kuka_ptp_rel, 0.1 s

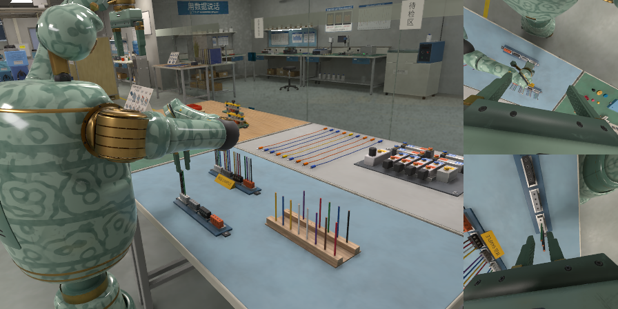R joints 82 5 -83 88 -145 117 146, 437 42 954, 1 0 -100, -97 23 -1, 26. L joints 152 25 -93 89 -93 141 -163, 333 104 1369, 0 0 -100, 0 100 0, 110. Torso joints 340. Base. Camera -286 -863 1405, 70 63 -34, 66 -75 -6

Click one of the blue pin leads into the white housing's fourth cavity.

R: PTP_REL {A1 0.92, A2 2.79, A3 0.47, A4 2.34, A5 0.84, A6 0.75, A7 -0.84}
L: PTP_REL {A1 0.00, A2 0.05, A3 0.00, A4 0.03, A5 0.00, A6 0.00, A7 -0.01}
